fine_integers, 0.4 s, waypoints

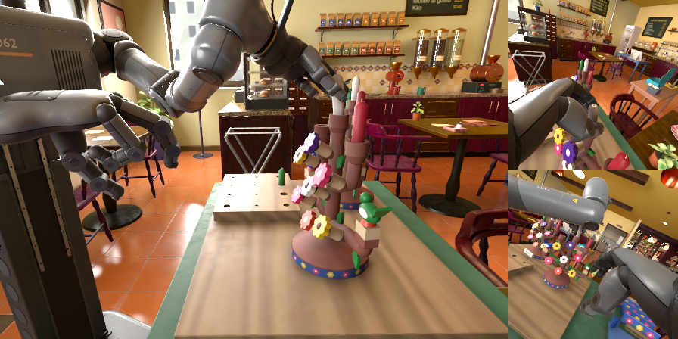R 568 -182 267, 28 45 -84, 72 49 50, 60, tips 17 9 123, 27 85 125, 6 85 125, -13 40 67. L 743 111 340, 72 19 -67, 21 -98 -4, 28, tips 17 -24 123, 26 -69 124, 6 -69 124, -13 -40 66. Base. Camera 824 -410 369, -41 86 -31, 91 42 -2
56801,-18155,26691,13115,26592,8566,5974,1650,854,12332,2702,8485,12481,560,8471,12473,-1312,4036,6657,74345,11117,34003,-27437,-2702,-12188,2826,1681,-2433,12320,2553,-6892,12410,560,-6927,12446,-1313,-4040,6633,0,0,0

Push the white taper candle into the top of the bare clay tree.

56791,-18159,26697,13115,26591,8567,5961,1642,879,12333,2712,8492,12478,560,8511,12487,-1331,4034,6668,73525,11182,35076,-26119,-2912,-15221,2826,1671,-2448,12320,2517,-6903,12407,560,-6948,12443,-1323,-4039,6645,4,0,1
